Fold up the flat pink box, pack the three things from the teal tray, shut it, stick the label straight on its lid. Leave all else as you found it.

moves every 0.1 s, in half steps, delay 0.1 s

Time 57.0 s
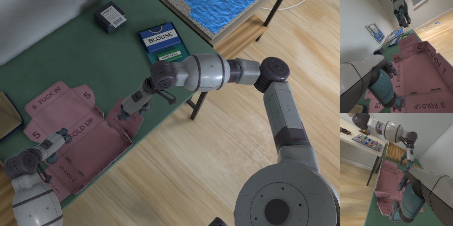C566 R503828383500600500410500457021t524529633i525587635m508554593e636787414 L431850349506599512456514411075t522489653i530394655m506394654e462824225

Le484472483
Le476456476
Le473450475
Le477450478
Le477450480
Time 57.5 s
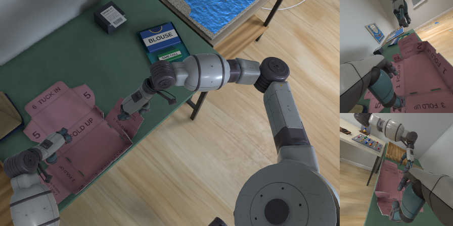C566 R503828383500600500410500457021t524529633i525587635m508554593e636787414 L431850349506599512456513411075t522489653i530394655m506394654e457815221

Le478448481
Le480450485
Le483450488
Le484452490
Le485452491
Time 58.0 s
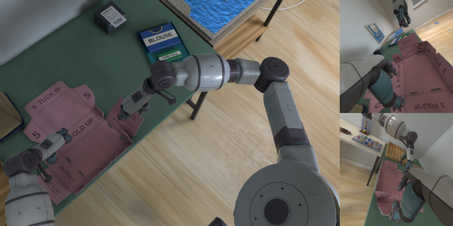C566 R503828383500600500410500456021t524529633i525587635m508554593e636787414 L431850350506599512456513411075t522489653i530394655m506394654e452801217

Le487452495
Le488450497
L499500498e492462497
L499502498e497482497
hold
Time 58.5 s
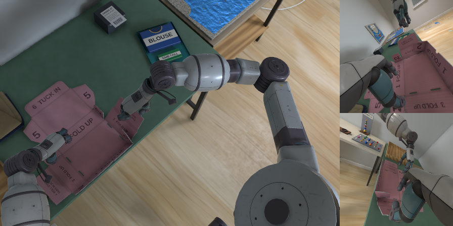C566 R503828383500600500410500456021t524529633i525587635m508554593e636787414 L431850349506599512456513411075t522489653i530394655m506394654e448789216

hold
hold
hold
Lm500501500
Lt500505501i498494501m500514496
Lt499514501i495485501m501536479
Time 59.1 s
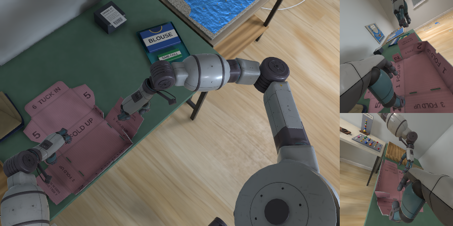C566 R503828383500600500410500456021t524529633i525587635m508554593e636787414 L430850349506599512456514411075t522490653i530394655m506395654e448788216

Lt500518500i493484499m502544457
Lt500518497i494486497m502531451
Li496491497m502515468
Lm501505487
Lt500502500m500502492
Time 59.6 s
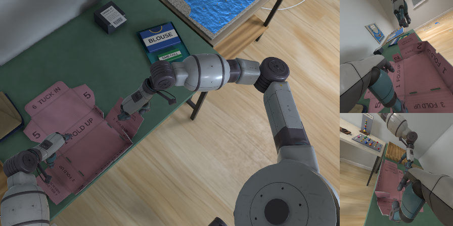C566 R503828383500600500410500456021t524529633i525587635m508554593e636787414 L430850349506599512456514411084t521513652i522372653m508445600e448788216

Li500499500
hold
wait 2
Rt500500501i500501502
Rt500494509i498509511
Rt500481518i496524518
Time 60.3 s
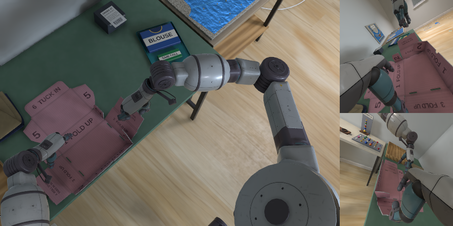C566 R503828383500600500410500456021t524529633i525587636m508554593e636787414 L430850349506599512456514411085t521514652i521370653m508446593e448788216

Rt502466517i497531515
Rt500468509i499530505
Rt498479501
Rt497492499
Rt497495499
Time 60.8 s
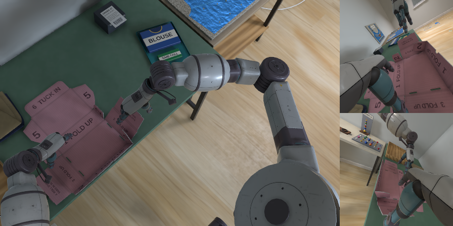C566 R503828383500600500410500456080t524491653i521628653m508554593e636787414 L430850349506599512456514411085t521514652i521370653m508446593e448788216

hold
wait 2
R481500491t500508502i500497501 L493506499t500493501i500503501
R460502481500498500500t500512502i500494502 L486514498t500489501i500506502
R450504477t500513501i500491502 L480518496t500488501i500509502
R450504477t500511500i500490501 L480518496t500489500i500510501
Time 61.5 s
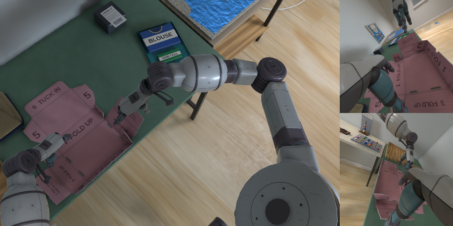C566 R499828381500600500410500456077t521493653i521626654m508554593e632787413 L429852349506599512456514411077t522507653i521373654m508446593e448789216

R452502478500498500500t500509500i500490500 L483514497t500489500i500510500
R454502477t500510500i500491500e448498493 L484514499t500489500i500510499
R452502478t500510500i500490500 L483514497t500491498i500510500
R452502478t500503500i500490500 L483514497498500501500t501490491i500510497
R453506480500498500500t500502500i500492500 L480514496t502489484i500510492
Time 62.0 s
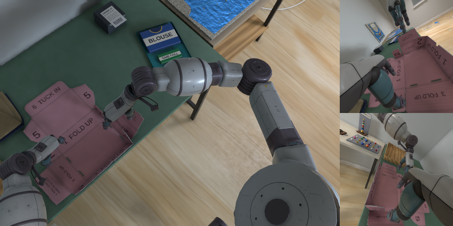C566 R486829374500600499411500455051t521510654i522609655m508554593e617788411 L424856348506599512456514411051t522489653i522391655m508446593e449791218

R455510479t500502500i500498500 L481514498t502491483i502510487
R458520480501498502500i500498500 L481516498t501494489i503509484
R463530482t500498500i500500499 L483516497499498503500t500494495i502508489
R473540488t500504500i500494500m500500499e475512489 L483516497t500497498i499499501
R481546493t500500499i499500500m500500501 L483514497t501491498i500504502m500500497
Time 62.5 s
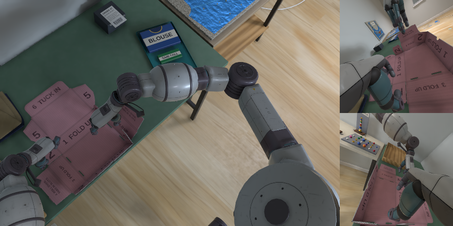C566 R474833369500600500412500453045t522512654i522602655m508554593e605791408 L419860347505599511456512411027t524475634i524409636m508446593e449793220

R492550497t500502500i500498500m500500501 L484514499t500501500i500502498m500500499
R497554499i500502500 L483516497t500500501i501502495
R498552501 L483514497t500501501m500500501
R497552499m500500499 L480514496498500501500t501500500i500502499
R497552499 L483514497t500495498i501508498m500500499
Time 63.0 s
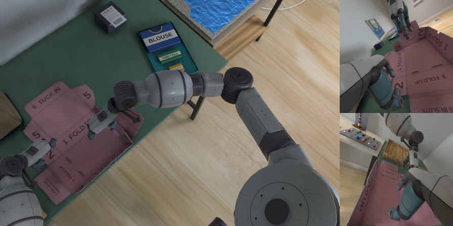C566 R471847368500600500411500453043t522514654i521601655m508554593e603797405 L414864346505599511457512411023t524472634i525410635m508446592e450795222

R497554499e499520494 L483514497t500499500i500501500m500500501e499498512
R498552501 L481514498t500498500i500501500
R500548500 L484512499t500502501i500498501
R500530500 L490510498
R501510502
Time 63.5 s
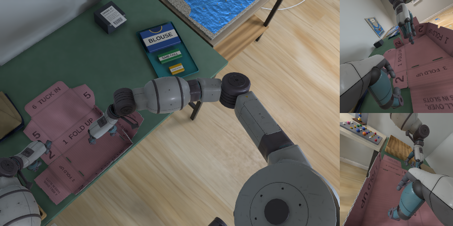C566 R471861368500600500412500453043t522514654i521601655m508554593e603804403 L410868346505599510456511411019t524469633i525414635m508446593e450796226

R500498500
hold
R500500500
hold
hold
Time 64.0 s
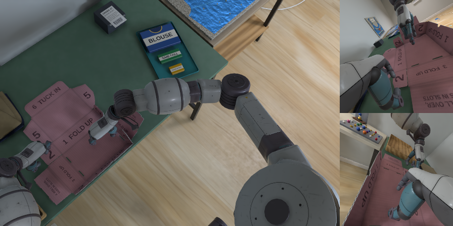C566 R471862368500600500412500453043t522514654i521601655m508554593e603804403 L409869345505599510456511411021t524471633i526413635m508446593e450796226

L498498501
hold
R501500502
hold
hold
R500522500 L503516501
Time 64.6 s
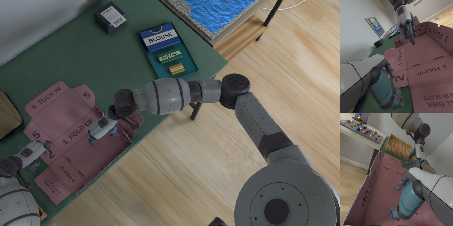C566 R471862368500600500412500453043t522514654i521601655m508554593e603804403 L409868346505599510456511411021t524471633i526413635m508446593e450796226

R500544500 L503530503
R500554500 L502536504
R498546501e497514493 L502530504
R503540501 L503520501
R503540501t499502500i499503500
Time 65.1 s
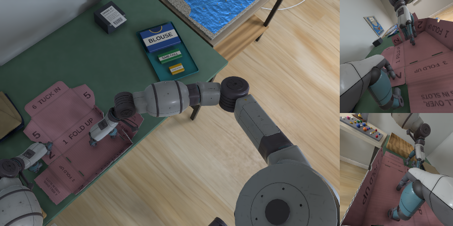C566 R470869368499600500412499453044t522513653i522599655m508554593e603807402 L410874346505599510456511411021t524471633i526413635m508446593e451799228

hold
Ri500503500
L496506506
Rt500503500i500504500 L501504513
L507504521
